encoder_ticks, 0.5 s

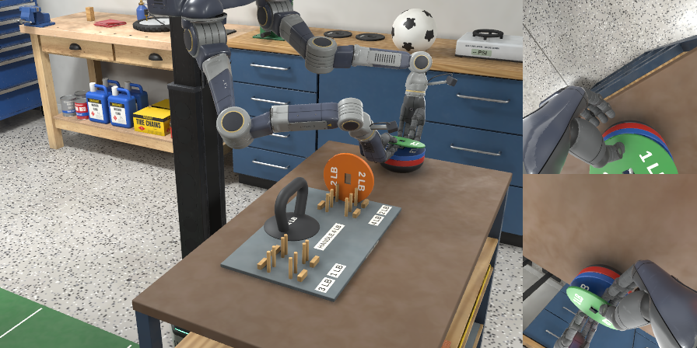R joints 33 51 -62 67 81 -67 113, 601 -46 91, 20 97 -12, 9 -14 -99, 0, tips 16 38 124, 21 52 126, 4 51 125, -13 48 121, -28 49 110. L joints -29 75 85 52 -61 -89 72, 618 92 61, 8 -78 -61, 6 -61 79, 40, tips 15 -19 124, 21 -75 126, 4 -74 125, -12 -75 121, -28 -76 110. Torso joints 622. Base. Camera 1057 -1612 729, -45 79 -41, 87 49 -2
2428,2628,1343,2814,2974,1283,3338,0,16,38,124,21,52,126,4,51,125,-13,48,121,-28,49,110,1712,2901,3017,2643,1358,1036,2865,40,15,-19,124,21,-75,126,4,-74,125,-12,-75,121,-28,-76,110,622,0,0,2048

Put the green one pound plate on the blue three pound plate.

2428,2634,1348,2817,2976,1276,3343,16,15,29,123,21,65,126,4,61,125,-15,64,123,-28,63,110,1713,2892,3020,2641,1363,1043,2863,40,15,-19,124,21,-75,125,4,-74,125,-12,-76,121,-28,-76,110,622,0,0,2048
